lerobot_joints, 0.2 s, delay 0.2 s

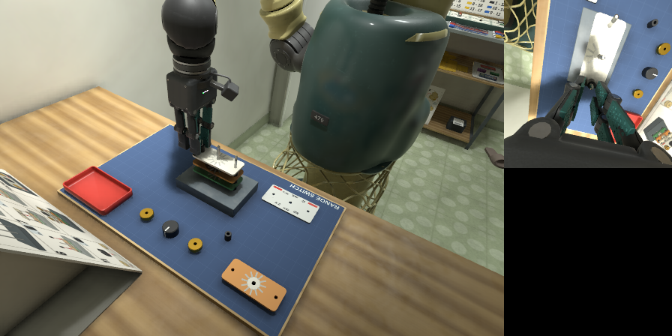R joints 155 15 32 115 -31 -54 124, 613 -61 919, 0 0 -100, 98 20 0, 21. Torso joints 409. Camera 927 346 1291, -59 -47 -65, -68 73 10
{"j1.pos": 155.0, "j2.pos": 15.1, "j3.pos": 32.4, "j4.pos": 115.2, "j5.pos": -31.5, "j6.pos": -54.5, "j7.pos": 123.7, "grip.pos": 18, "t1.pos": 409.5}

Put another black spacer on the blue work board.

{"j1.pos": 155.1, "j2.pos": 15.1, "j3.pos": 32.4, "j4.pos": 115.1, "j5.pos": -31.4, "j6.pos": -54.7, "j7.pos": 123.6, "grip.pos": 0, "t1.pos": 409.5}
